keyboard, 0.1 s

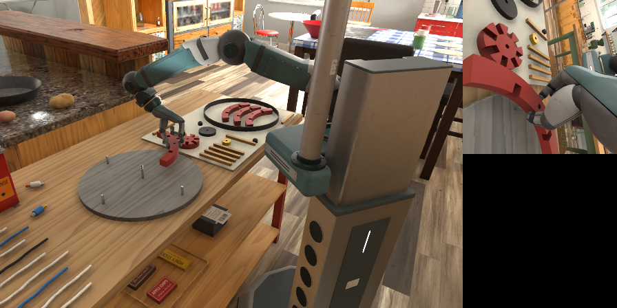R -172 548 1027, 9 92 -38, 97 0 23, 11, tips 15 30 124, 15 67 125, 7 45 63. Base. Camera 617, 2 49 87, 100 -5 0

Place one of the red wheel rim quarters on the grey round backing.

> a1 f1 x11
